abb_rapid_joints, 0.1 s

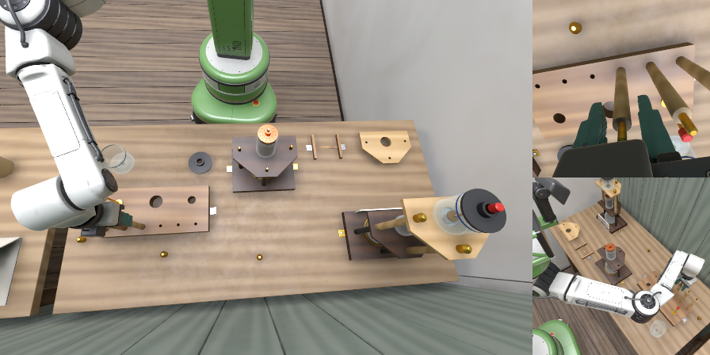R joints 47 78 -99 75 80 -78 22, 932 -165 894, 0 0 -100, 14 -99 0, 36. Torso joints 475. Base. Camera 993 180 1541, -31 4 -95, -7 100 7
MoveAbsJ [47.0,77.8,-99.0,75.2,80.4,-78.3,22.3], vmax, fine, tool0;
g_MoveTo 35.7;
Set_torso [474.6];
Set_base [0.0,0.0,0.0];

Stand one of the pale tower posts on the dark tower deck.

MoveAbsJ [46.9,77.1,-99.3,75.0,79.7,-77.8,22.3], vmax, fine, tool0;
g_MoveTo 1.2;
Set_base [0.0,-0.2,0.0];
